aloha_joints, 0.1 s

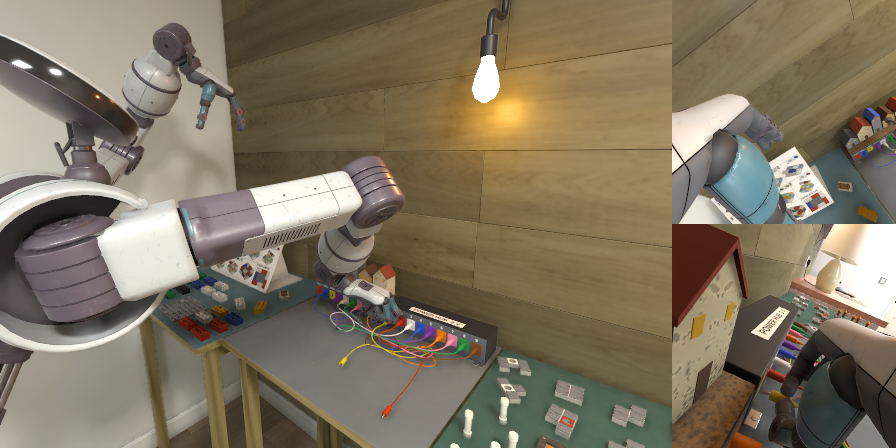R joints 126 20 -134 92 -111 95 -16, 782 -221 32, 24 -25 -94, 5 -96 27, 0, tips 26 44 133, 27 69 136, 9 56 78. L joints 139 54 -55 111 92 -115 55, 543 251 647, 0 0 -100, -100 0 0, 119, tips 21 14 152, 30 -130 154, 6 -130 154. Torso joints 462. Base. Camera -18 -770 570, 71 67 -22, 69 -73 -2
[2.434, 0.936, -0.967, 1.932, 1.599, -2.013, 0.964, 1.00, 0.021, 0.014, 0.152, 0.030, -0.130, 0.154, 0.006, -0.130, 0.154, 2.201, 0.348, -2.336, 1.611, -1.939, 1.662, -0.274, 0.00, 0.026, 0.044, 0.133, 0.027, 0.069, 0.136, 0.009, 0.056, 0.078, 0.462, 0.000, 0.000, 0.000]

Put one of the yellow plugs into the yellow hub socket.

[2.435, 0.936, -0.966, 1.933, 1.599, -2.013, 0.964, 1.00, 0.021, 0.014, 0.152, 0.030, -0.130, 0.154, 0.006, -0.130, 0.154, 2.203, 0.347, -2.336, 1.609, -1.941, 1.662, -0.274, 0.00, 0.027, 0.051, 0.130, 0.028, 0.063, 0.133, 0.009, 0.056, 0.078, 0.462, 0.000, 0.000, 0.000]
